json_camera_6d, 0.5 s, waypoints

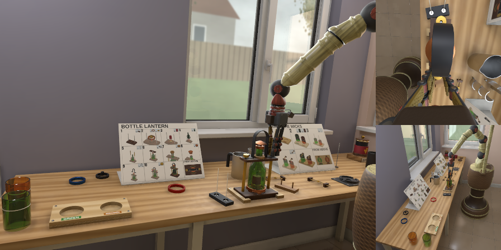R 380 116 1188, -6 98 17, -44 -18 88, 23. Base. Camera 486, 6 -99 -16
{"arm": {"position": [0.380, 0.116, 1.188], "rotation": [-0.896, 0.016, -0.444, -0.440, -0.178, 0.880], "gripper": 0.023}, "base": [0.000, 0.000, 0.000]}

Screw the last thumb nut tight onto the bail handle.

{"arm": {"position": [0.380, 0.116, 1.188], "rotation": [-0.978, -0.029, -0.207, -0.198, -0.176, 0.964], "gripper": 0.038}, "base": [0.000, 0.000, 0.000]}
